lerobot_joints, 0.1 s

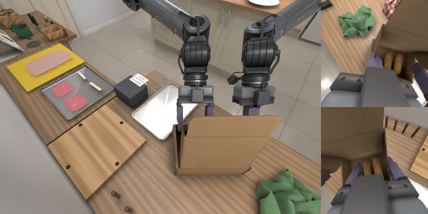R joints -23 -4 -40 101 49 -31 -10, 362 -40 1041, 68 -4 -73, -9 -99 -3, 73. L joints -2 32 -62 109 42 -58 30, 370 128 1038, 60 0 -80, 3 -100 2, 2. Torso joints 741. Base. Camera 593 -151 1446, -61 3 -79, 6 100 -1
{"right_j1.pos": -22.7, "right_j2.pos": -4.4, "right_j3.pos": -40.4, "right_j4.pos": 100.9, "right_j5.pos": 49.2, "right_j6.pos": -31.4, "right_j7.pos": -9.7, "right_grip.pos": 77, "left_j1.pos": -1.5, "left_j2.pos": 31.8, "left_j3.pos": -62.1, "left_j4.pos": 109.5, "left_j5.pos": 41.8, "left_j6.pos": -58.0, "left_j7.pos": 29.8, "left_grip.pos": 2, "t1.pos": 741.3, "forward.pos": 0.0, "left.pos": 0.0, "turn_left.pos": 0.0}

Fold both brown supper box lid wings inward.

{"right_j1.pos": -24.4, "right_j2.pos": -2.5, "right_j3.pos": -41.3, "right_j4.pos": 98.1, "right_j5.pos": 46.8, "right_j6.pos": -25.0, "right_j7.pos": -4.9, "right_grip.pos": 77, "left_j1.pos": -2.1, "left_j2.pos": 31.8, "left_j3.pos": -69.3, "left_j4.pos": 104.6, "left_j5.pos": 51.7, "left_j6.pos": -45.1, "left_j7.pos": 29.2, "left_grip.pos": 0, "t1.pos": 741.9, "forward.pos": 0.0, "left.pos": 0.0, "turn_left.pos": 0.0}
